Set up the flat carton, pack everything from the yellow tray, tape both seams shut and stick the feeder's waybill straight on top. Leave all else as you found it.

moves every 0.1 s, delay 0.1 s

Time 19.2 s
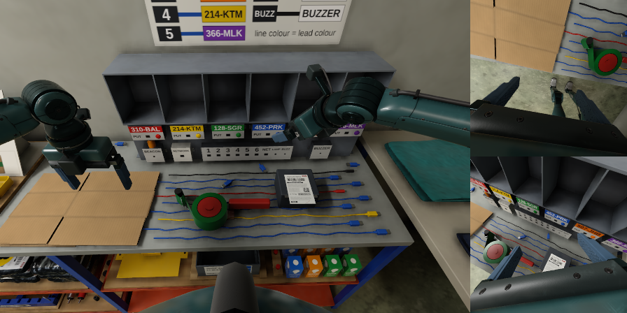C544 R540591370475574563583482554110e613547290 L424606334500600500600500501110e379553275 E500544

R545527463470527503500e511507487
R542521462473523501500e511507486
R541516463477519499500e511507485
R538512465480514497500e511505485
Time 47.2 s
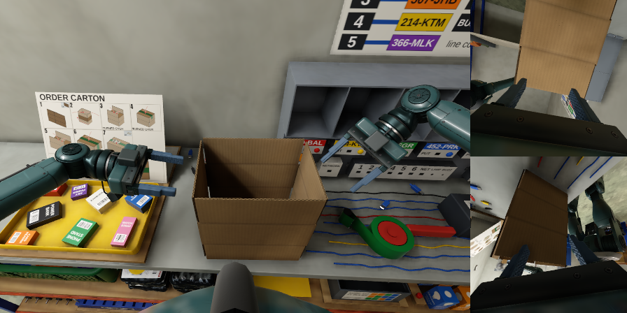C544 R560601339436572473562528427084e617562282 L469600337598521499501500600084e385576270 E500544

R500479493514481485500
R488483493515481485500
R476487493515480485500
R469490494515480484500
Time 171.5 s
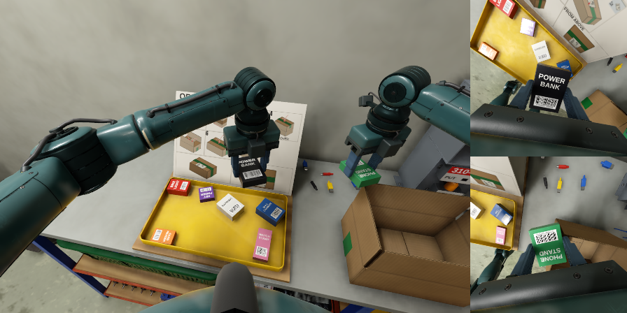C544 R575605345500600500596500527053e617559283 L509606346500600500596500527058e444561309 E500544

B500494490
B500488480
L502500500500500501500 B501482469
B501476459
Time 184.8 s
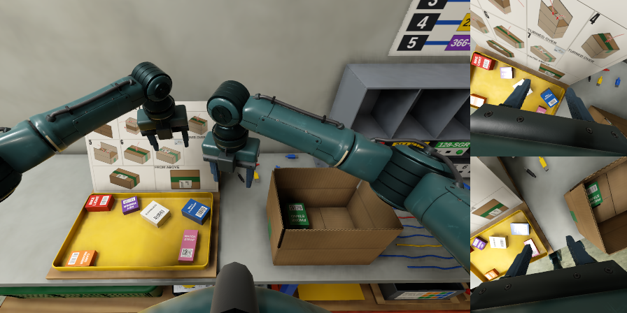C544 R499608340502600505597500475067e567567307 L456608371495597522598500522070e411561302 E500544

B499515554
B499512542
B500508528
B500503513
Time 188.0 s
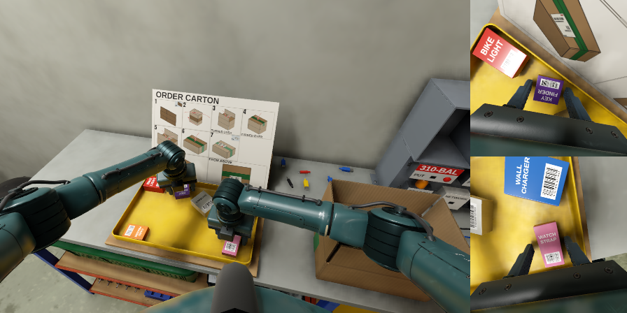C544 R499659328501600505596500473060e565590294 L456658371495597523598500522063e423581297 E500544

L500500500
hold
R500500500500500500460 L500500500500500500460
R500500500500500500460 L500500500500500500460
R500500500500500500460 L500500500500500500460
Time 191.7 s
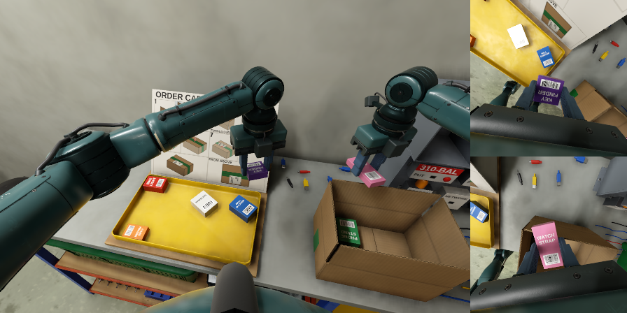C544 R579605346500600500597500525039e618558282 L513606347500600500597500526047e449562309 E500544

hold
hold
B500499496
B500496486
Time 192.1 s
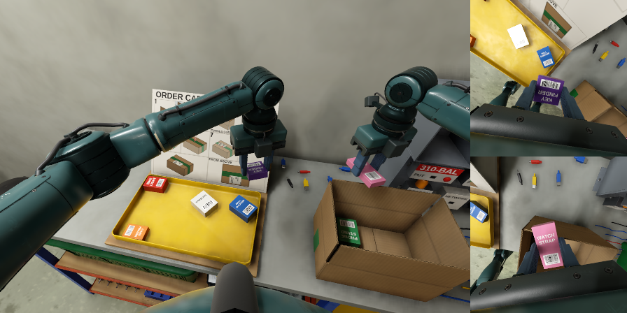C544 R579605346500600500597500525039e618558282 L513606347500600500597500526047e449562309 E500544

B500492470
B500488455
B500485442
B499483434
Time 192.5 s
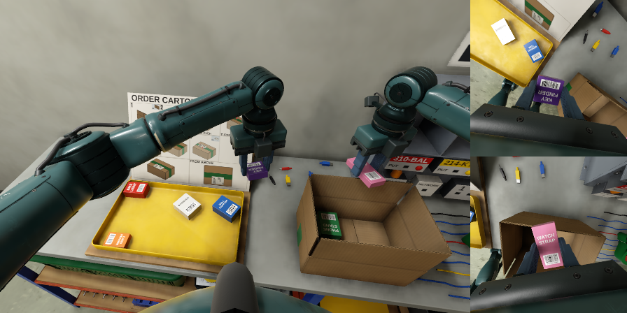C544 R579605346500600500597500525039e616558284 L513606347500600500597500526047e446562308 E500544

B499481429
B499481427
B499482429
B499484436
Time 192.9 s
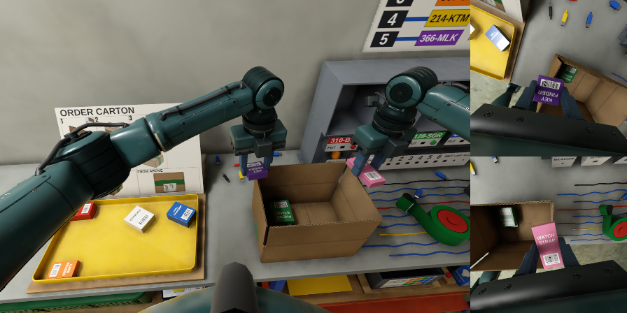C544 R579605346500600500597500525039e618558282 L512606347500600500597500526047e449562309 E500544

B500486446
B500489458
B500493473
B500497488
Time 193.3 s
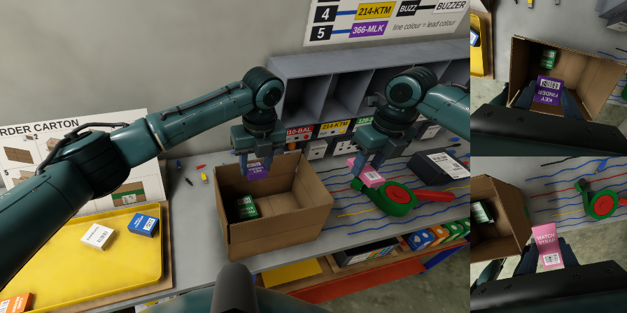C544 R579605346500600500597500525039e618558282 L512606347500600500597500526047e448562309 E500544

hold
hold
hold
hold
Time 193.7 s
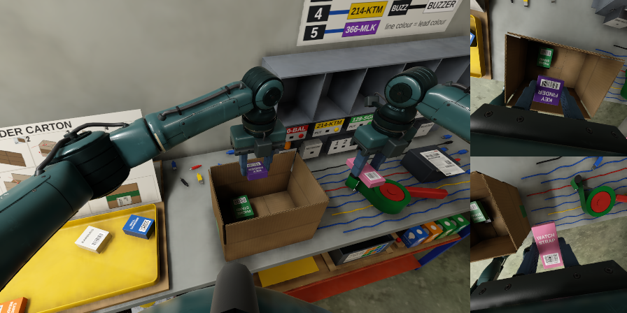C544 R579605346500600500597500525039e618558282 L513606347500600500597500526047e449562309 E500544

L500521502499499500500
L499541504
L498549508
L497544511
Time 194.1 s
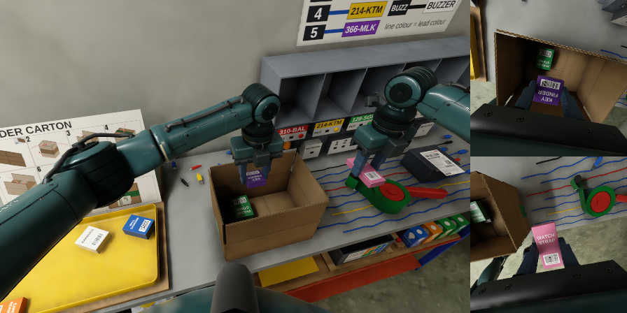C544 R579605346500600500597500525039e618558282 L512619348500600499596500526047e450568307 E500544

L498542509
L498541505
L496537504504500500500
L492532506508500502500
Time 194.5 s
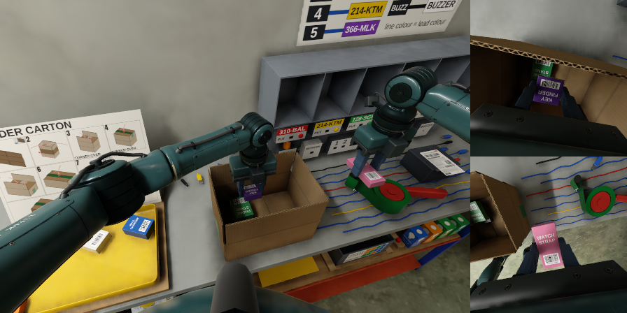C544 R579605346500600500597500525039e618558282 L511635351500600500596500526047e453572305 E500544

L487525510514500504500e487508497
L483518513518500504500
L487516509513500503500
L494517503
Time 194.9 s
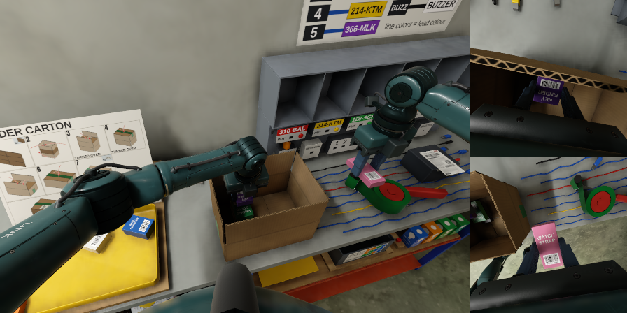C544 R579605346500600500597500525039e618558282 L505646355494598521596500526047e448578302 E500544

L499511501
hold
hold
hold
L500501500
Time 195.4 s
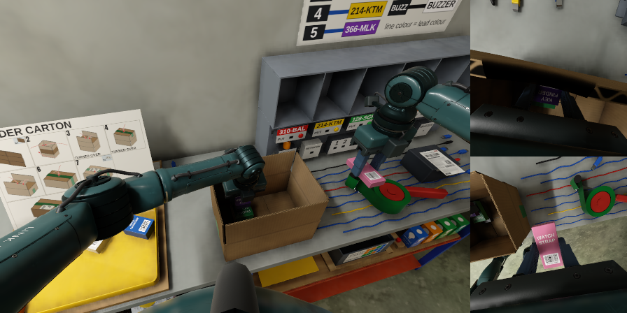C544 R579605346500600500597500525039e618558282 L505649356494597521596500526047e448579302 E500544

L500503500
L500505500
L500506500
L500506500
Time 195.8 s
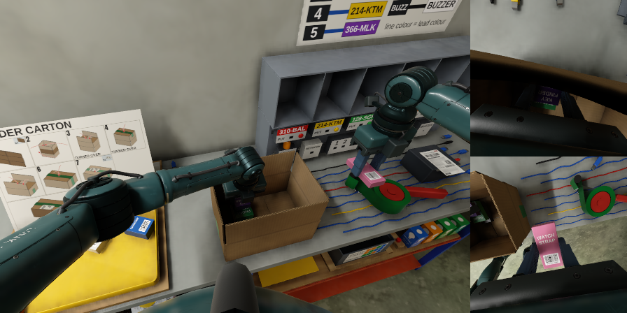C544 R579605346500600500597500525039e618558282 L505651356494598521596500526047e449580301 E500544

L500506500
L500500500
hold
hold
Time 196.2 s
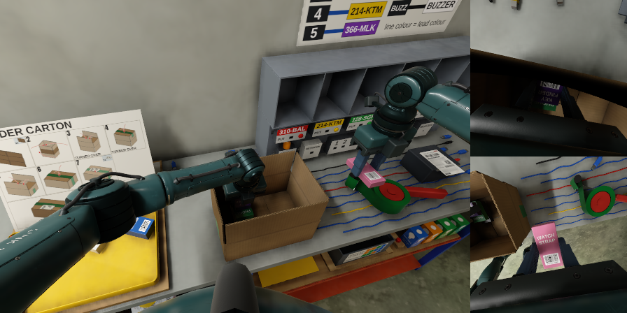C544 R579605346500600500597500525039e618558282 L505651356494597522596500526047e449580301 E500544

hold
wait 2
L499500500500500500514
hold
hold
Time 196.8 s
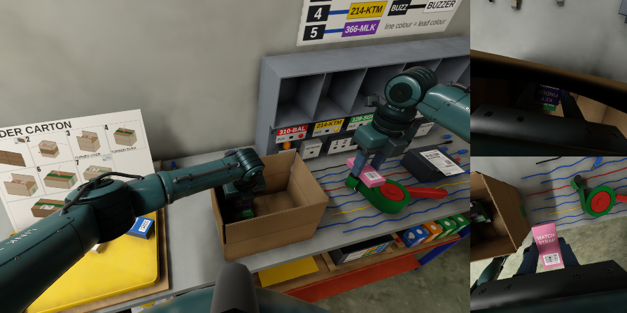C544 R579605346500600500597500525039e618558282 L504651356494597521596500526052e449580301 E500544

hold
hold
L500496500
L500492500
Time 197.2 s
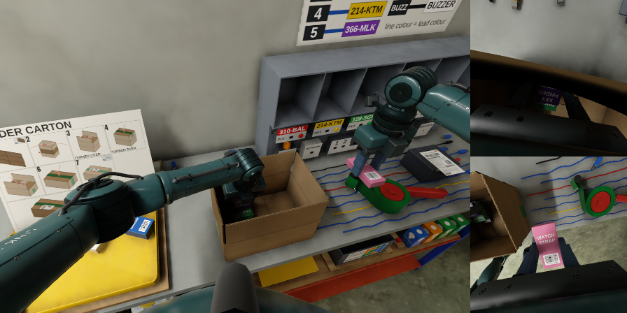C544 R579605346500600500597500525039e618558282 L504651356494597521596500526061e449580301 E500544

L503483498496499499500
L508475494491499497500
L514468490486500496500
L518464487483501496500
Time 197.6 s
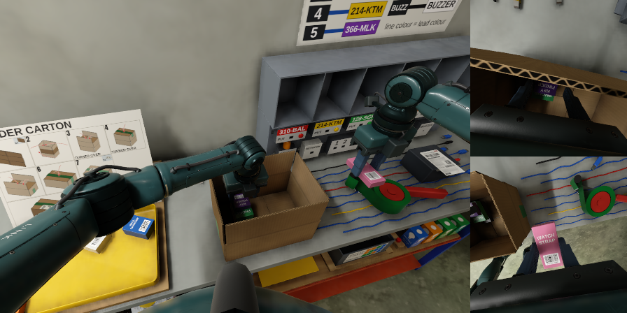C544 R579605346500600500597500525039e618558282 L507643354497599513596500527061e449577303 E500544

L513455491488500497500
R497500500 L505445497e497476511
R477500502 L499440500499500500500
R454500505 L496443500
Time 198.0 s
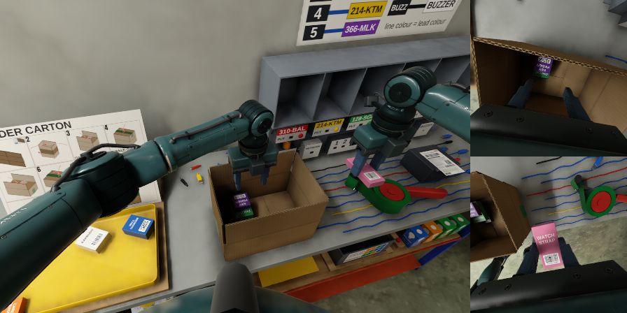C544 R575605346500600500597500525039e616559284 L511619351500600500596500527061e450567307 E500544

R441501507 L479460498499504500500
R439501507 L458478497500509500500
R439501507500499500500 L444491495500512500500
R439500507 L440496494500512500500e444501492
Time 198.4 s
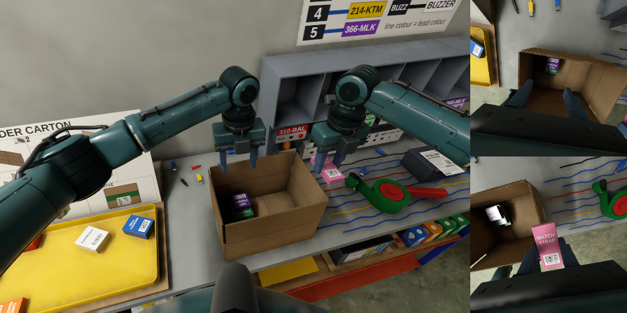C544 R550606349500600499597500526039e602562296 L496606350500600500599500516061e435564308 E500544

R440501507 L439498494500512500500e444499488
R443504506 L439498494500513500500
R459520505 L439498494499513501500
R478538504e482512503 L441498495499512501500
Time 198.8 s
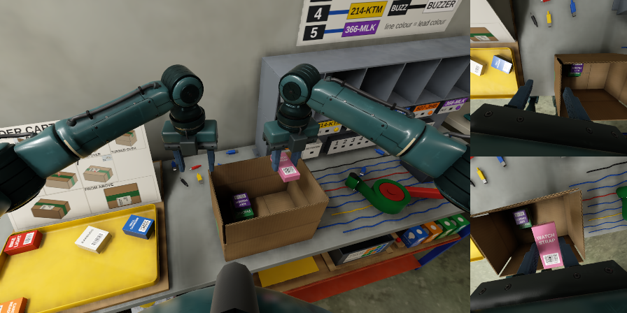C544 R528609351501600499597500526039e585564304 L471605347500600500600500498061e413564302 E500544

R492548506 L462499497500508500500
R496548510 L486500498
R498546509
R501544505
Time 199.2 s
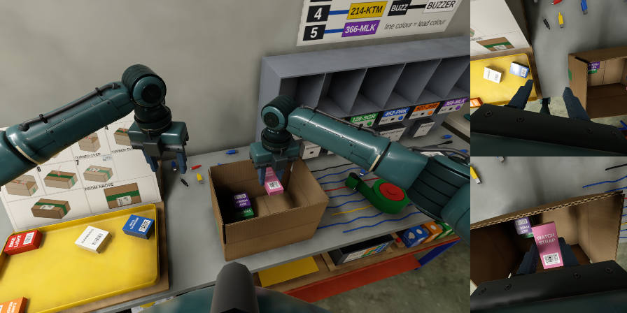C544 R525627354500600499597500526039e581569304 L461605346501600500600499491061e405563297 E500544

R503541502501499500500 L500500500
R505538503502499501500
R508534505503500501500
R510531506503500501500
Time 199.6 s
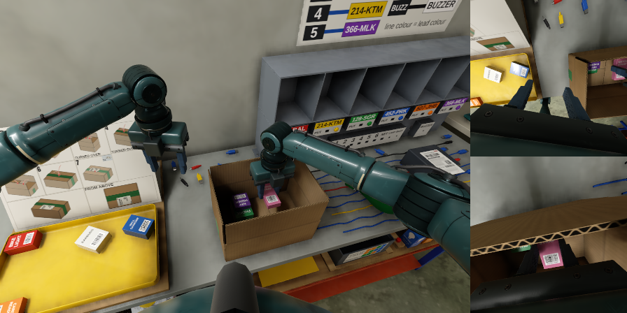C544 R526644356500600501596500527039e577576301 L461605346500600500600500491061e405563298 E500544

R509528504503500501500
R507525503
R504524502
R501521501501500500500
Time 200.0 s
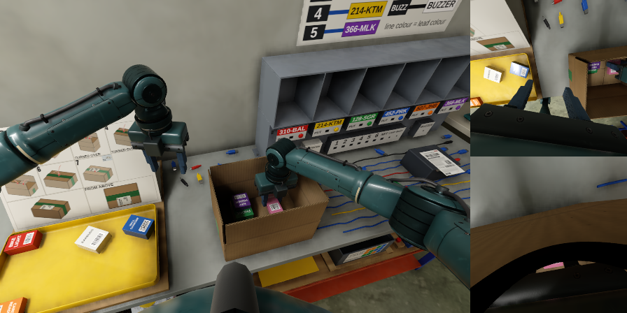C544 R529657358499600504596500527039e575582299 L461605346500600500600500491061e405563298 E500544

R500513499
R500504500
R500500500
hold
R500500500
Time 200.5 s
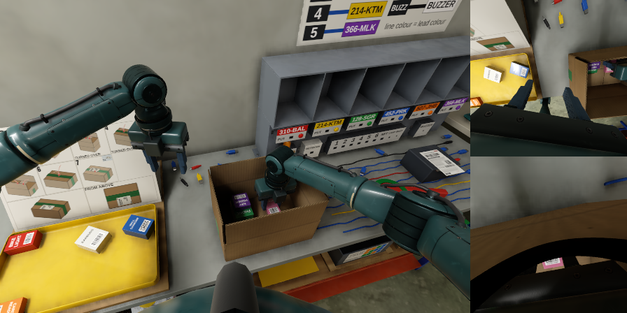C544 R529660357499600505596500527039e574583298 L461605346500600500600500491061e405563298 E500544

R500502500
R500504500
R500506500
R500506500
R500506500
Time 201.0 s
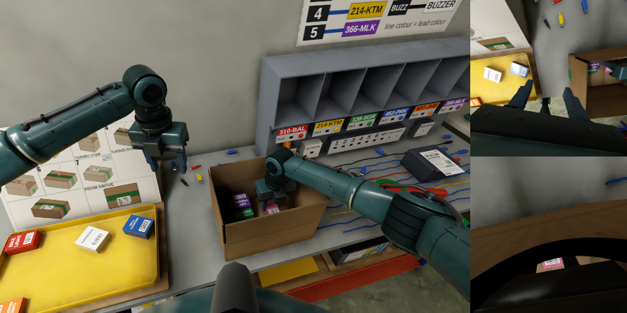C544 R529661358499600505596500527039e573583298 L461605346500600500600500491061e405563298 E500544

R500500500
hold
hold
hold
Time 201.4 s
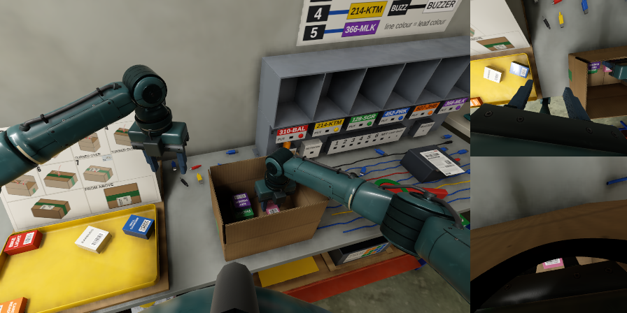C544 R529662358499600505596500527039e573584298 L461605346500600500600500491061e405563297 E500544

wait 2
R500500499500500500513
hold
R500500500
hold
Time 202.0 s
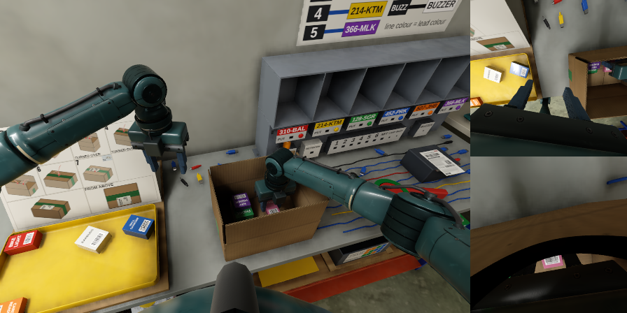C544 R529662357499600505596500527051e573584298 L461605346500600500600500491061e405563298 E500544

R499498500
R499495500499500500500
R498486499
R496472498499500500500
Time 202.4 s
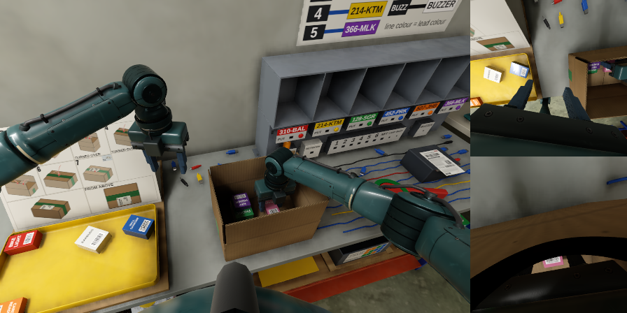C544 R529660357499600504596500527052e574583298 L461605346500600500600500491061e405563298 E500544

R493458496498500499500
R489448494496500499500
R488443494496500499500
R493440497e506476511
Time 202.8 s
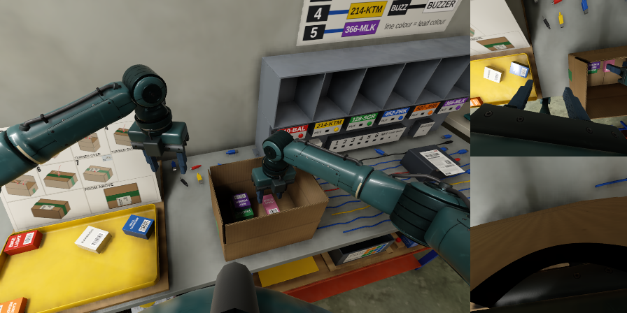C544 R525642355500600501596500527052e577577301 L461605346500600500600500491061e405563298 E500544

R498439499e508474511 L492500504501500500500
R500439500499500500500e506474510 L472501515505500500500
R495445500499497500500 L454502524508500499500
R482460499499488500500 L447503528510500499500
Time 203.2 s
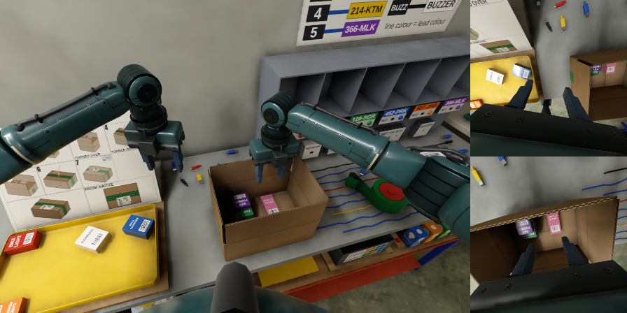C544 R524616355500600500596500527052e580566305 L453605350500600505600500491061e399562294 E500544

R469477498500478500500 L447503528512500499500
R461489498502472501500 L448502528513500499500
R457495497504469503500 L455502524511500499500
R455496497506468506500 L475500514
